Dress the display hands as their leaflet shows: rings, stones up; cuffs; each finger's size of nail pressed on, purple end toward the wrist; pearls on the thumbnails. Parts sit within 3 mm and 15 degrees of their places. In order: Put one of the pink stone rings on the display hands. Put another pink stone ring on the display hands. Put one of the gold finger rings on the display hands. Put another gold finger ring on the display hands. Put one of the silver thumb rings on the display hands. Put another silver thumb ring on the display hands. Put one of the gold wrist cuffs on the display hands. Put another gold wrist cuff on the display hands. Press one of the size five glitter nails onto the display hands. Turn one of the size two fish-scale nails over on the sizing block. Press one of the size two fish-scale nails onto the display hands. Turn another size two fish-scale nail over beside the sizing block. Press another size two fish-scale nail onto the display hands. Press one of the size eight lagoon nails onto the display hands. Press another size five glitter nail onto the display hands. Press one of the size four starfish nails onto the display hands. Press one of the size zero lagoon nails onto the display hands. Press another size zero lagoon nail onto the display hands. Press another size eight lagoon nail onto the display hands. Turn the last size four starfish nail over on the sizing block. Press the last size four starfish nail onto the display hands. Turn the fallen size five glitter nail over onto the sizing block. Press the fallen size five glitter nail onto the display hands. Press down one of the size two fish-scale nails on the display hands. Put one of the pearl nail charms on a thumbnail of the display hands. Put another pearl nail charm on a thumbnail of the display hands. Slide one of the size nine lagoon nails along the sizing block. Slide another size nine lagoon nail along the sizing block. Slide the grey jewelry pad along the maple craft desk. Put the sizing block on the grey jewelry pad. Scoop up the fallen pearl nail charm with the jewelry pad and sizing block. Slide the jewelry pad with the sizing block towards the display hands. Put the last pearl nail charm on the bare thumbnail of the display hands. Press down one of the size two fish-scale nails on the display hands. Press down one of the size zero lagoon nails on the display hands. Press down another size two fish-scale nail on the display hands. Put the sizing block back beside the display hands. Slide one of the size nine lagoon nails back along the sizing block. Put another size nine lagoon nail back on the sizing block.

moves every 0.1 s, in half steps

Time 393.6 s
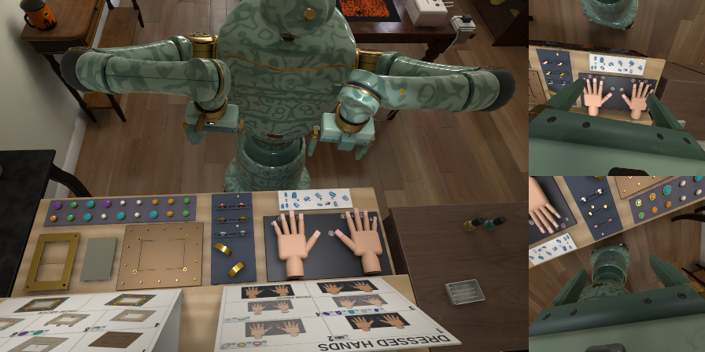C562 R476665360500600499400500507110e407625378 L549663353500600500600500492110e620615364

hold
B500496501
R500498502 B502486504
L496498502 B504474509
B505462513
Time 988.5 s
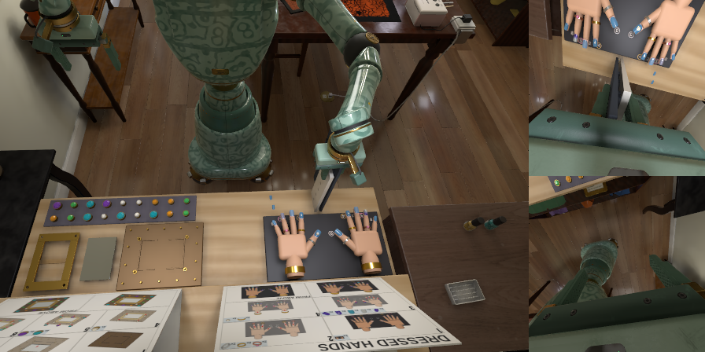C562 R398643400501600505400501494110e341611437 L549679345504600501400504493024e568635414

hold
hold
hold
hold
hold
hold
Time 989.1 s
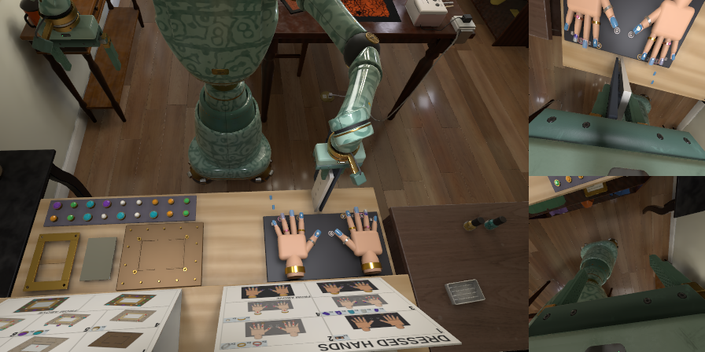C562 R398643400501600505400501494110e341611437 L549679345504600501400504493024e568635414

hold
hold
hold
hold
hold
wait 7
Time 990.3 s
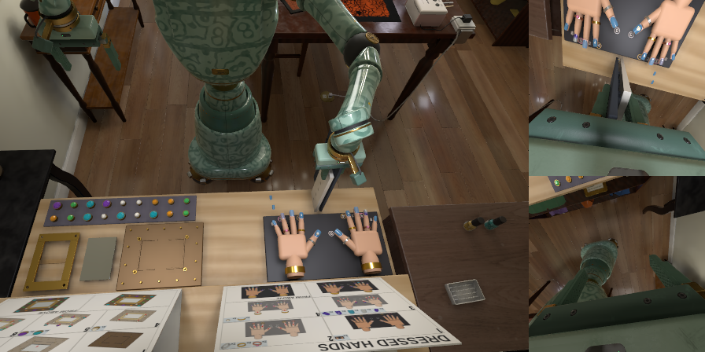C562 R398643400501600505400501494110e341611437 L549679345504600501400504493024e568635414

hold
hold
hold
hold
hold
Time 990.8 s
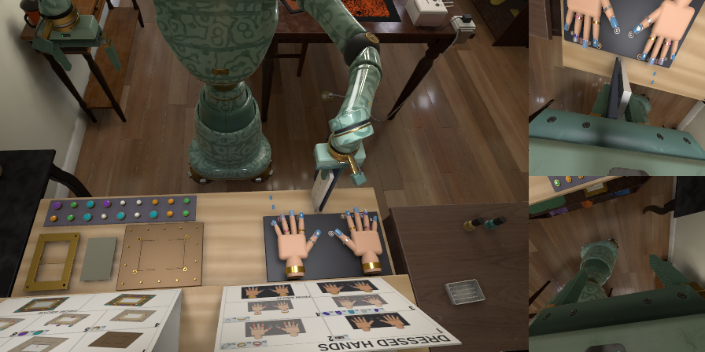C562 R398643400501600505400501494110e341611437 L549679345504600501400504493024e568635414

hold
hold
hold
hold
hold
hold
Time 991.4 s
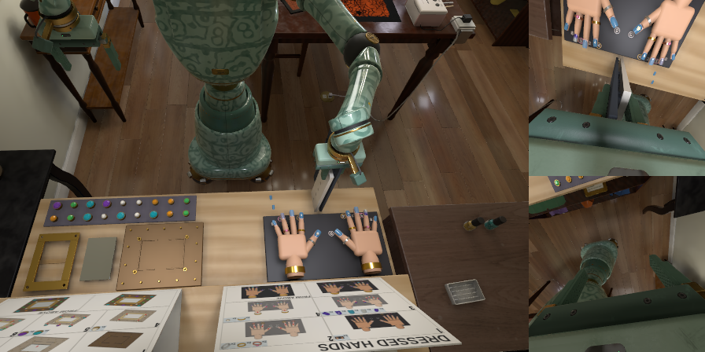C562 R398643400501600505400501494110e341611437 L549679345504600501400504493024e568635414

hold
hold
hold
hold
L504502500
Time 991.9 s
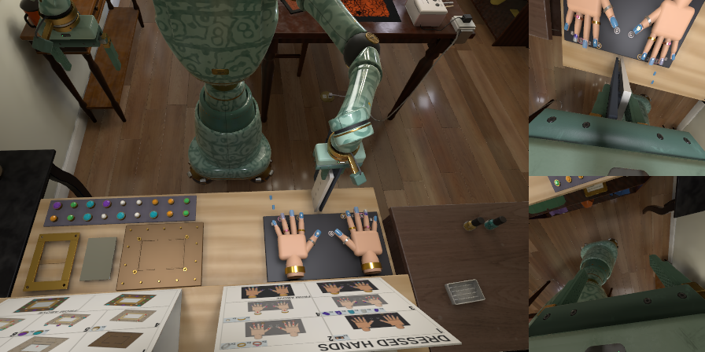C562 R398643400501600505400501494110e341611437 L549679345504600501400504493024e568635414

hold
L502502500502500492500
L500502500
L500502502500500492500
L500502502500500492500
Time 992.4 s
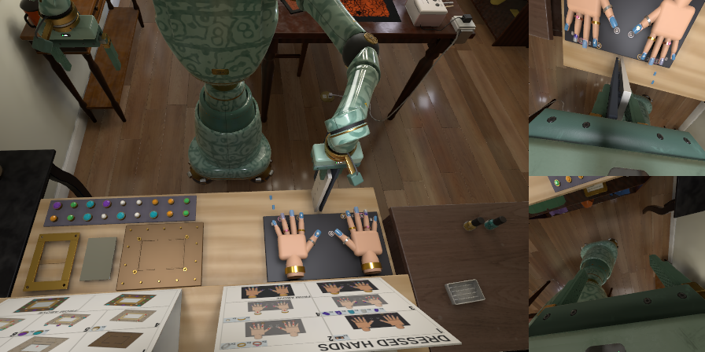C562 R398643400501600505400501494110e341611437 L548679345506600501400506494024e567635413

L500502500502500492500
L498502500502498490500
L498502500
L500502500502500492500
L500502500502500492500
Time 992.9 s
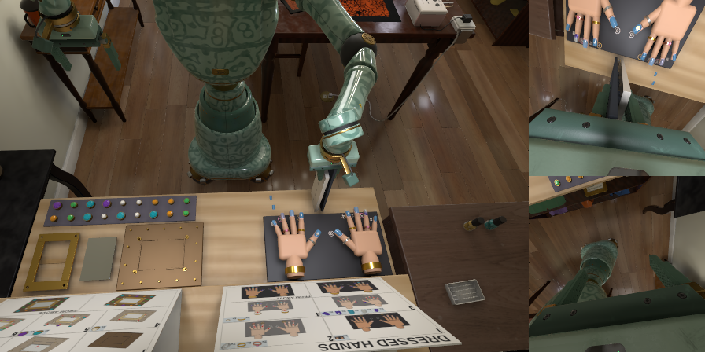C562 R399643400500600505400501494110e341611437 L547679345509600501401509493025e565634412

hold
L500502502500500494500
L500502502500500494500
hold
hold
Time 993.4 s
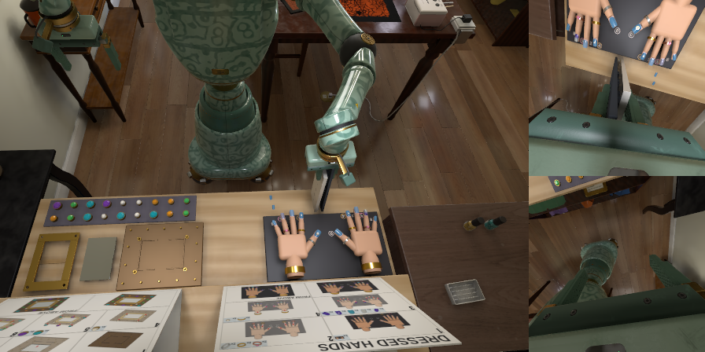C562 R398643400501600505400501494110e341611437 L546679345511599501401511493024e565634412

hold
hold
hold
hold
hold
hold
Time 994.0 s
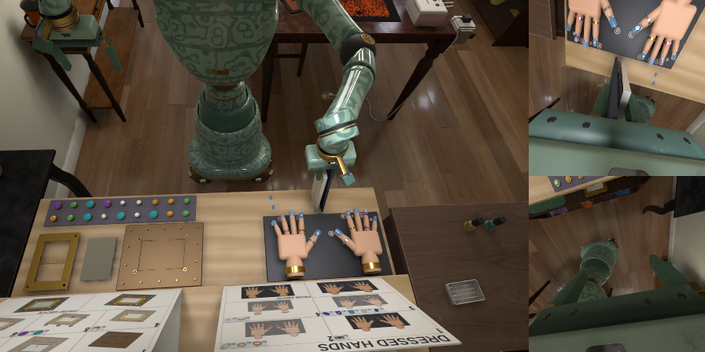C562 R398643400501600505400501494110e341611437 L546679345511599501401511493024e565634412

hold
hold
hold
hold
hold
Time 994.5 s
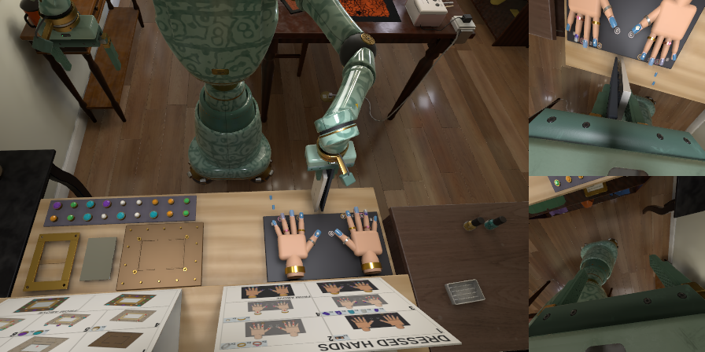C562 R398643400501600505400501494110e341611437 L546679345511599501401511493024e565634412

hold
hold
hold
hold
hold
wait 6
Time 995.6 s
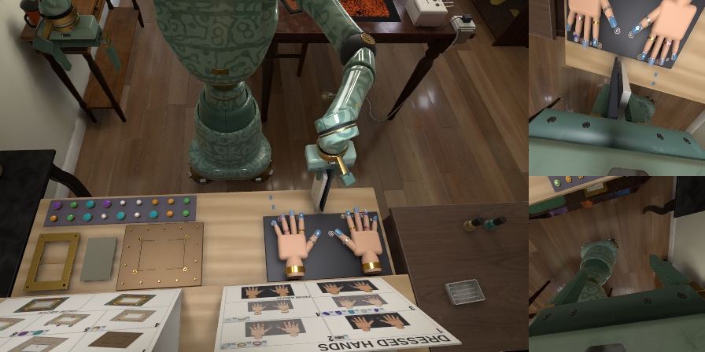C562 R398643400501600505400501494110e341611437 L546679345511599501401511493024e565634412

hold
hold
hold
hold
hold
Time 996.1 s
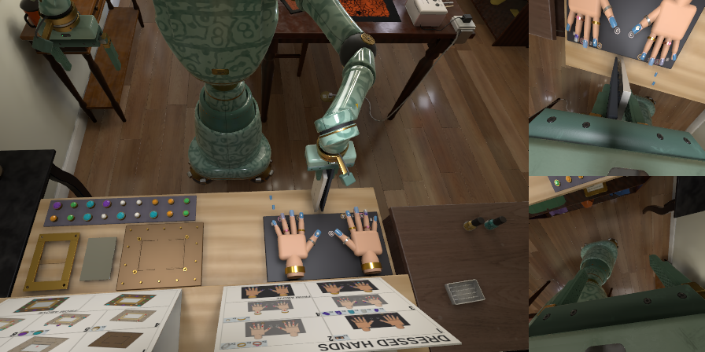C562 R398643400501600505400501494110e341611437 L546679345511599501401511493024e565634412

hold
hold
hold
hold
hold
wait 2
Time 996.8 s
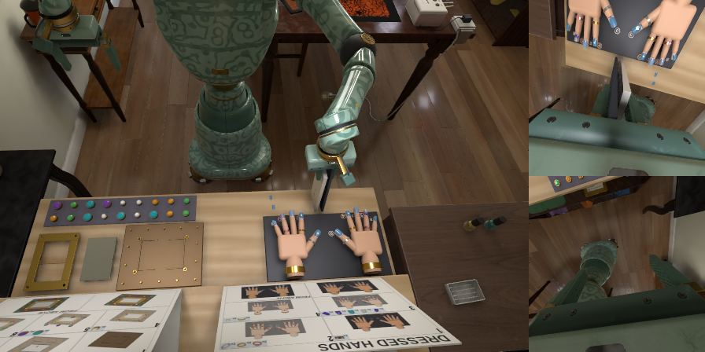C562 R398643400501600505400501494110e341611437 L546679345511599501401511493024e565634412

hold
hold
hold
hold
hold
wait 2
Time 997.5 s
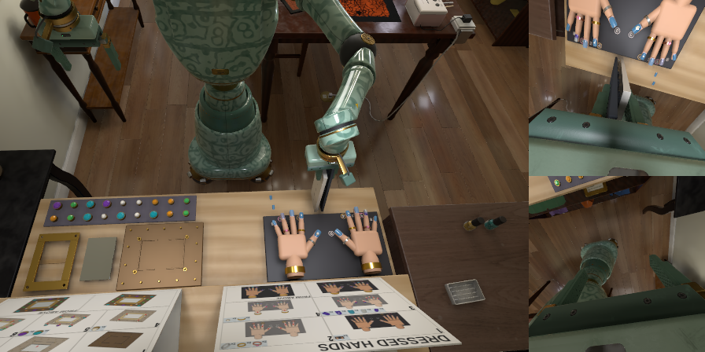C562 R398643400501600505400501494110e341611437 L546679345511599501401511493024e565634412

hold
hold
L504502502
L504502506498500496500
L502500510496500494500
L500500512496500494500
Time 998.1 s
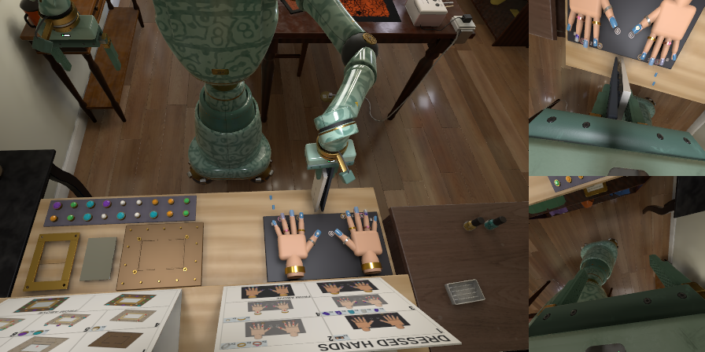C562 R398643400501600505400501494110e341611437 L546679346512599499401512493025e566635413

L500500512496502496500
L500500512496502496500
L502500512496502494500
L502502512496502494500
L500502512496500496500
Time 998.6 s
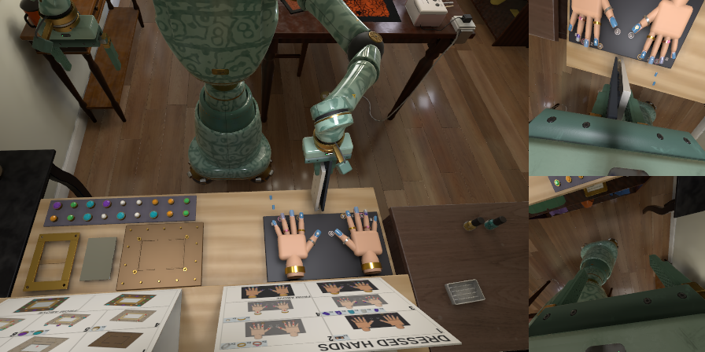C562 R398643400501600505400501494110e341611437 L545679349513599493401513493025e571636416

L500502512496500496500
L500502512496502496500
L500500512496502496500
L500500512496500496500
L500500512496500498500
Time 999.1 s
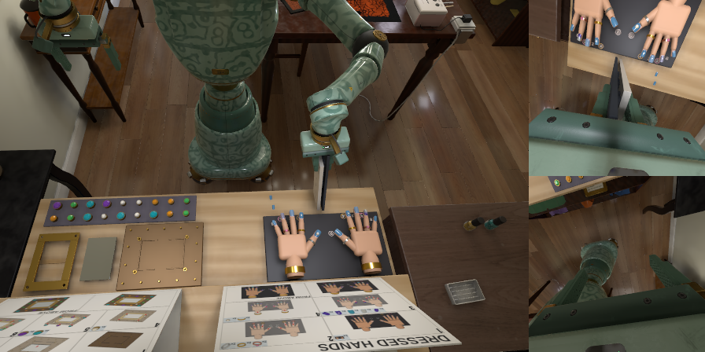C562 R398643400501600505400501494110e341611437 L545678351515598488401514493024e575636419

L500500510496502498500
L500500506
L500500504500500498500
hold
hold
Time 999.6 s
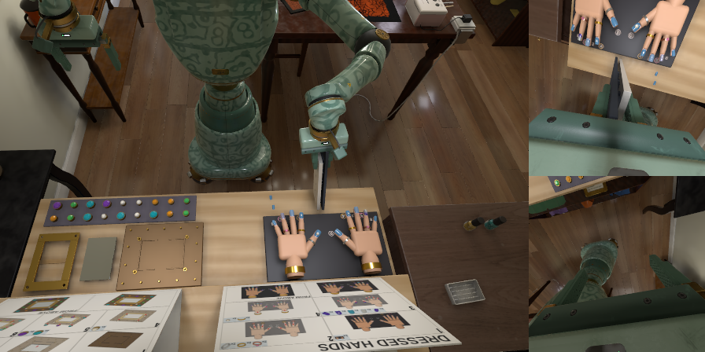C562 R399643400500600505400501494110e341611437 L544678353515598485401515493024e576636420

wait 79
L502500500500500498490
hold
hold
hold
hold
hold
hold
hold
hold
hold
hold
hold
hold
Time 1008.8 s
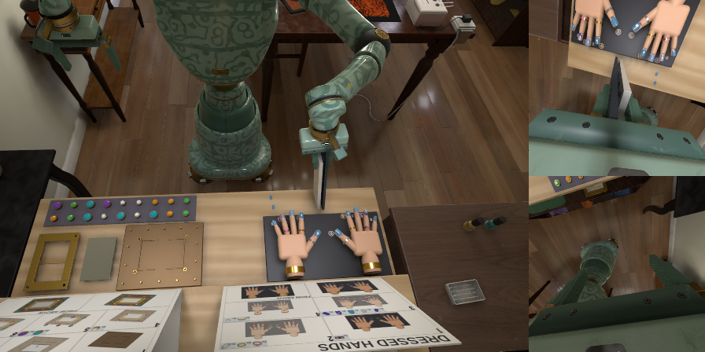C562 R399643400500600505400501494110e341611437 L544678353516598486401515493023e576636420

L502494502
L502488502
L498480502500500500500
L492474502502498504500
L484468504508494510500
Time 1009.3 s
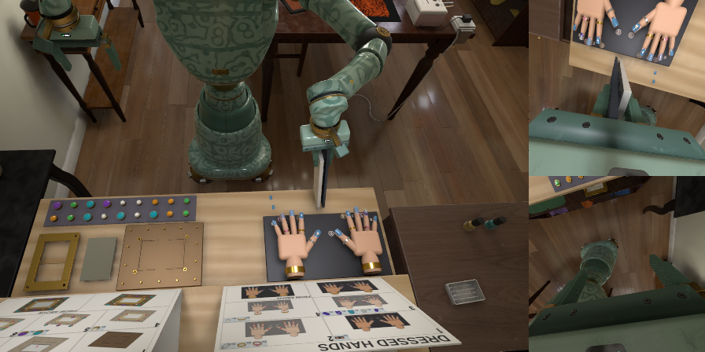C562 R399643400500600505400501494110e341611437 L544674353514598488401513492023e576634419

L476462509512492516500
L472460509513490518500
L472462509510490516500
L480470509508494512500
L486480506506496508500
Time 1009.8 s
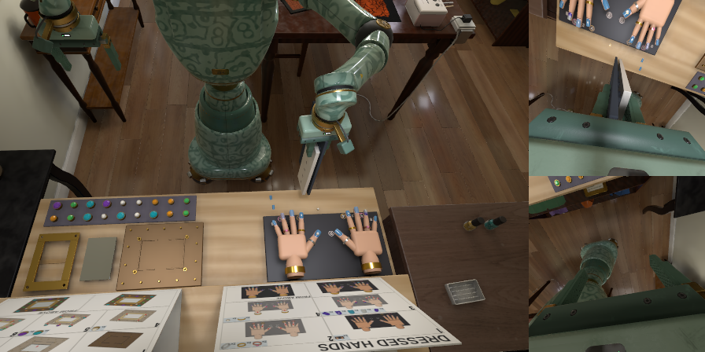C562 R399643400500600505400501494110e341611437 L538666355500600499401500486023e573628417

L494490502
L498494500
hold
hold
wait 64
L490498508500492502500
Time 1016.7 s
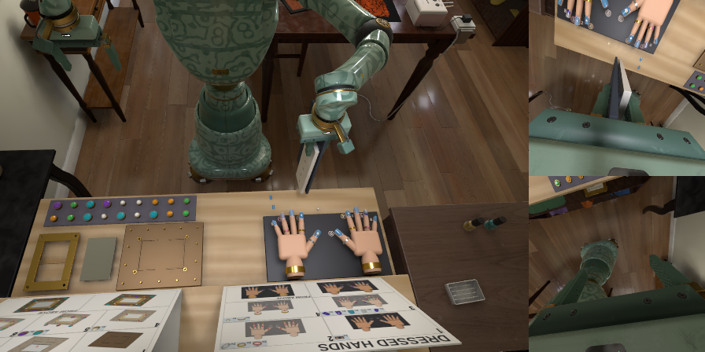C562 R399643400500600505400501494110e341611437 L537665355500600499401500485023e573627416

L478498515498484504500
L463496523498474504500
L449496529498464504500
L441498534498460506500
L441498536496458506500
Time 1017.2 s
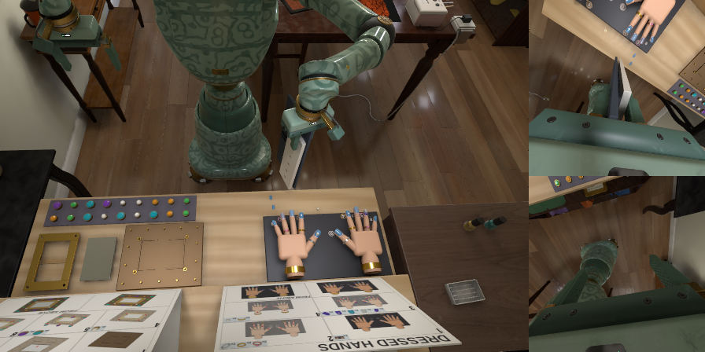C562 R399643400500600505400501494110e341611437 L526666361496600496409495459023e574626417

L441498536496456506500
L439498536498456506500
L439498534498458506500
L439498534496458508500
L443500534492460508500
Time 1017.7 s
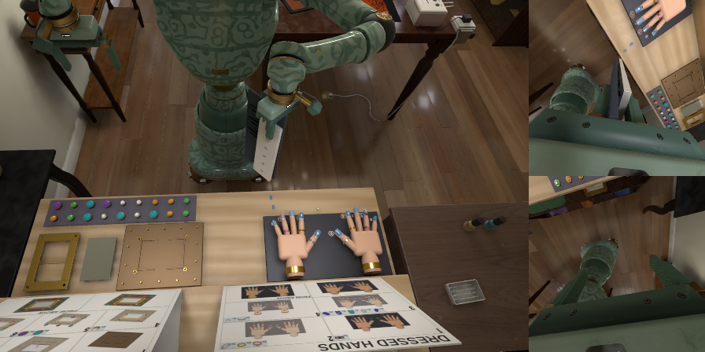C562 R399643400500600505400501494110e341611437 L509666371493599490434488426023e573623416

L447502530488460508500
L451504525484462510500
L453506525480464511500
L457508523478466511500
L459508519476468511500
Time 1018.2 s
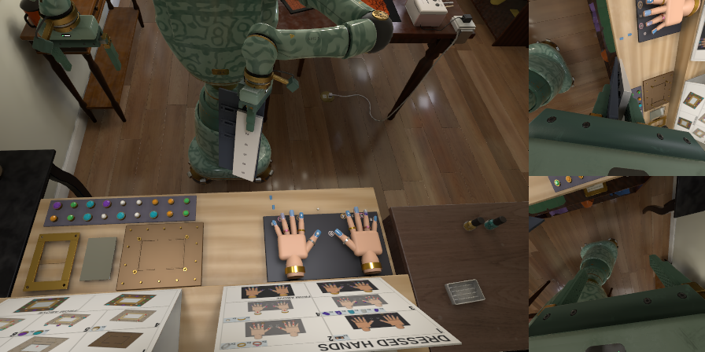C562 R399643400500600505400501494110e341611437 L496668377491595470466469411023e570621414

L462512515474470511500
L466514513470470509500
L474518507468474507500
L480522499466478507500
L488528492464482507500e474534487
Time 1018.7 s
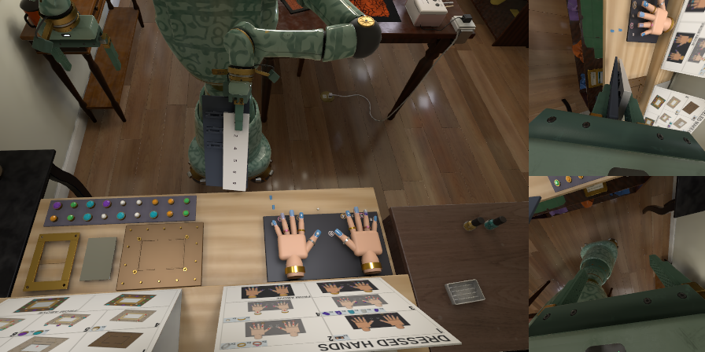C562 R398643400500600505400501494110e341611437 L488674379497581441492441420023e562623410

L494532486460486505500
L499534482460490501500
L503538478460490499500
L507546472458492501500
L509552470458494499500
